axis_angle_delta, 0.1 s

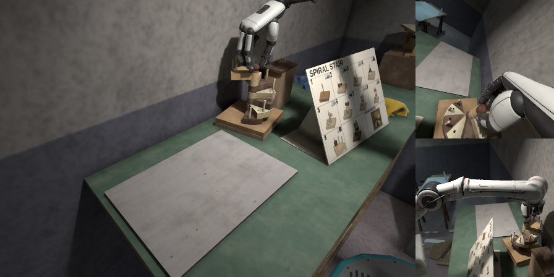R 766 -191 1088, 0 -1 -100, 68 74 0, 22, tips 22 45 177, 33 88 178, 9 89 178, -14 57 93, -30 56 84. Base. Camera 525 635 1349, 38 -73 -56, -89 -46 -1

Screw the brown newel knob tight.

position: -0.2 0.0 -0.3; rotation: 0.03 0.04 -1.00 12.2; gripper: 0.4; thumb: 0.1 2.0 -0.7; index: -0.1 -1.1 -0.4; middle: 0.0 -0.8 -0.4; ring: 0.0 0.0 -0.4; little: 0.1 0.0 -0.3
base: 0.0 0.0 0.0
